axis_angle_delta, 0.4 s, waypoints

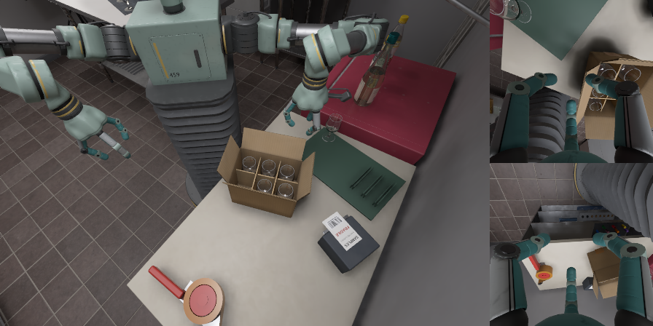R 390 -184 261, 2 21 -98, -35 92 19, 75, tips 0 -45 146, 40 23 146, -39 23 146. L 327 373 236, -1 -1 -100, 96 29 -1, 52, tips 0 34 147, 29 -17 147, -29 -17 147. Base. Camera 800 198 754, -55 -2 -83, 5 100 -6

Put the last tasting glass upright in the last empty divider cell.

right position: 0.0 0.0 0.0; gripper: 7.5; index: 0.0 0.0 0.0; middle: 0.0 0.0 0.0
left position: -9.6 13.1 -4.3; rotation: 0.01 -0.01 1.00 31.0; gripper: 5.1; thumb: 0.0 0.0 0.0; index: 0.0 -0.1 0.0; middle: -0.1 -0.1 0.0
base: 0.0 0.0 0.0
